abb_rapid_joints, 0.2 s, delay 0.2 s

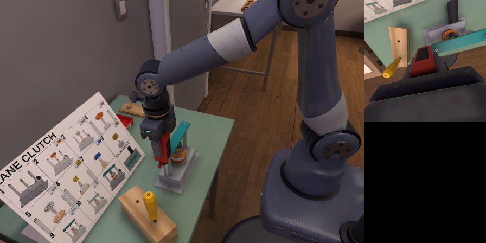R joints -18 29 87 0 64 17, 476 137 1018, -1 -1 -100, 3 -100 1, 42. Torso joints 532. Base. Camera 204 578 1533, 32 -70 -64, -92 -40 -3
MoveAbsJ [-18.3,29.4,87.4,-0.3,63.8,16.8], vmax, fine, tool0;
g_MoveTo 41.8;
Set_torso [532.5];
Set_base [0.0,0.0,0.0];

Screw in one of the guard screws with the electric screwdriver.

MoveAbsJ [-19.7,28.8,85.5,-0.2,66.2,18.2], vmax, fine, tool0;
g_MoveTo 31.8;
Set_base [-0.1,0.0,0.0];
